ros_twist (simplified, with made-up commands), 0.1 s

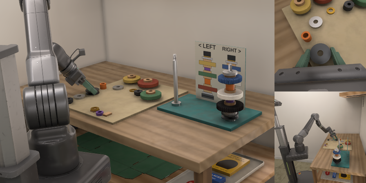R 665 194 27, 42 -49 -76, -77 -64 0, 57. Base. Camera -926 -705 617, 87 38 -32, 38 -92 -6

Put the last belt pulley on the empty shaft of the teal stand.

twist: {linear: {x: -0.003, y: -0.003, z: 0.043}, angular: {x: 0.00, y: 0.00, z: 0.00}}
gripper: {position: 0.048}
cmd_vel: {linear: {x: 0.000, y: 0.000}, angular: {z: 0.00}}
